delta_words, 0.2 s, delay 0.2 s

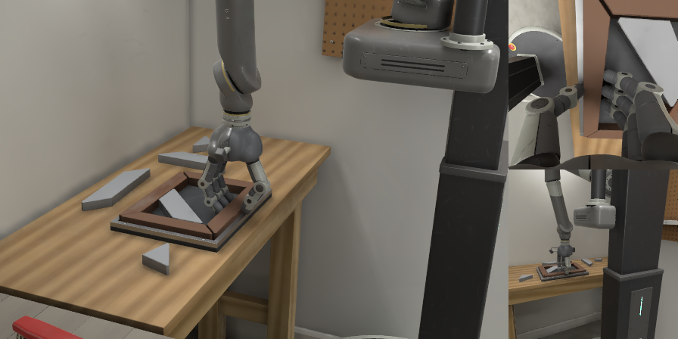R -24 597 1383, 0 100 0, -93 0 37, 29, tips 0 -28 175, 30 25 178, 0 25 178, -30 25 178. Camera 639, 1 35 94, 100 -3 0

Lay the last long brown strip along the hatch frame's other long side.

R right 0 tipaway 0 open 6t500496500i500504500m500504500r500504500
